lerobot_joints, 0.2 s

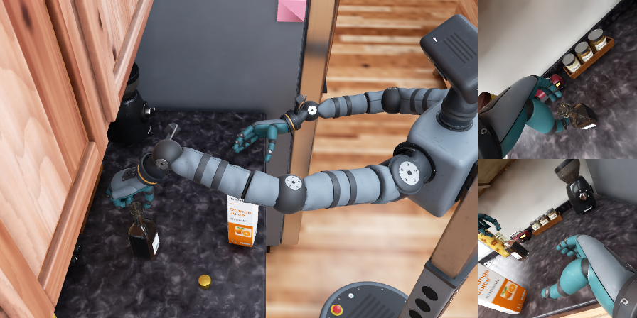R joints 59 5 -74 67 -76 20 -151, 479 231 97, -34 88 -33, 93 37 0, 86, tips 15 -4 124, 21 97 126, 4 97 125, -12 99 121, -28 99 105. L joints 121 68 -113 41 87 -65 10, 469 625 212, 0 0 -100, -78 -62 0, 45, tips 15 -17 124, 24 -77 125, 6 -77 125, -9 -40 66, -22 -39 60. Torso joints 773. Camera -217 924 1116, 50 -46 -73, -68 -74 0
{"right_j1.pos": 59.4, "right_j2.pos": 5.4, "right_j3.pos": -74.0, "right_j4.pos": 67.0, "right_j5.pos": -76.4, "right_j6.pos": 20.4, "right_j7.pos": -150.9, "right_grip.pos": 90, "right_thumb_x.pos": 14.8, "right_thumb_y.pos": -3.7, "right_thumb_z.pos": 124.2, "right_index_x.pos": 20.8, "right_index_y.pos": 97.4, "right_index_z.pos": 125.5, "right_middle_x.pos": 3.8, "right_middle_y.pos": 97.1, "right_middle_z.pos": 125.4, "right_ring_x.pos": -12.4, "right_ring_y.pos": 98.6, "right_ring_z.pos": 121.3, "right_little_x.pos": -28.0, "right_little_y.pos": 98.6, "right_little_z.pos": 105.4, "left_j1.pos": 121.0, "left_j2.pos": 67.9, "left_j3.pos": -113.2, "left_j4.pos": 40.5, "left_j5.pos": 86.8, "left_j6.pos": -65.3, "left_j7.pos": 9.6, "left_grip.pos": 47, "left_thumb_x.pos": 15.1, "left_thumb_y.pos": -17.4, "left_thumb_z.pos": 124.2, "left_index_x.pos": 24.0, "left_index_y.pos": -77.1, "left_index_z.pos": 125.1, "left_middle_x.pos": 6.5, "left_middle_y.pos": -77.2, "left_middle_z.pos": 124.9, "left_ring_x.pos": -9.5, "left_ring_y.pos": -40.1, "left_ring_z.pos": 65.6, "left_little_x.pos": -21.6, "left_little_y.pos": -38.9, "left_little_z.pos": 59.6, "t1.pos": 773.3}

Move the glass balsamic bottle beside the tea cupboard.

{"right_j1.pos": 59.4, "right_j2.pos": 5.4, "right_j3.pos": -74.0, "right_j4.pos": 67.0, "right_j5.pos": -76.4, "right_j6.pos": 20.4, "right_j7.pos": -150.9, "right_grip.pos": 90, "right_thumb_x.pos": 14.9, "right_thumb_y.pos": -4.1, "right_thumb_z.pos": 124.2, "right_index_x.pos": 20.7, "right_index_y.pos": 97.9, "right_index_z.pos": 125.5, "right_middle_x.pos": 3.9, "right_middle_y.pos": 97.3, "right_middle_z.pos": 125.4, "right_ring_x.pos": -12.4, "right_ring_y.pos": 98.4, "right_ring_z.pos": 121.3, "right_little_x.pos": -27.8, "right_little_y.pos": 98.6, "right_little_z.pos": 105.9, "left_j1.pos": 117.5, "left_j2.pos": 70.7, "left_j3.pos": -112.9, "left_j4.pos": 44.6, "left_j5.pos": 86.4, "left_j6.pos": -61.7, "left_j7.pos": 12.1, "left_grip.pos": 43, "left_thumb_x.pos": 15.1, "left_thumb_y.pos": -21.4, "left_thumb_z.pos": 124.2, "left_index_x.pos": 23.1, "left_index_y.pos": -76.4, "left_index_z.pos": 125.1, "left_middle_x.pos": 6.5, "left_middle_y.pos": -76.0, "left_middle_z.pos": 124.9, "left_ring_x.pos": -9.5, "left_ring_y.pos": -40.1, "left_ring_z.pos": 65.2, "left_little_x.pos": -21.4, "left_little_y.pos": -38.9, "left_little_z.pos": 59.7, "t1.pos": 773.3}
